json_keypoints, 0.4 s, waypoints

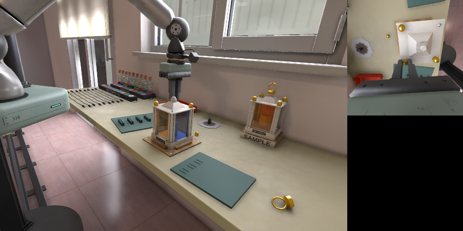R 550 243 891, 0 0 -100, -53 -84 0, 14. Base. Camera 715 -400 1052, -23 91 -33, 96 26 5
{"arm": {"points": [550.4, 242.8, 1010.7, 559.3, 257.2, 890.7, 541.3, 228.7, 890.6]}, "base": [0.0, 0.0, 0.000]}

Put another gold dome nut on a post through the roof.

{"arm": {"points": [551.4, 243.0, 1009.6, 561.4, 244.3, 889.6, 541.5, 242.1, 889.6]}, "base": [-0.1, 0.1, 0.000]}
